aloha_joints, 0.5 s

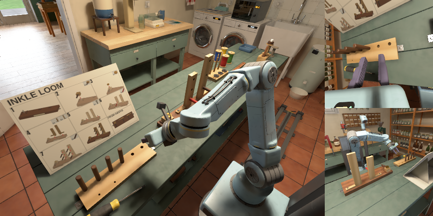R joints 27 30 102 115 -98 72 -91, 421 313 134, 67 26 -70, 5 -95 -31, 28. Torso joints 274. Camera 140 576 601, 51 -57 -65, -72 -70 5
[0.474, 0.518, 1.787, 2.001, -1.702, 1.257, -1.591, 0.38, 0.274]

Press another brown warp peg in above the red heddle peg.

[0.225, 0.577, 1.562, 1.927, -1.821, 1.135, -1.952, 0.38, 0.274]
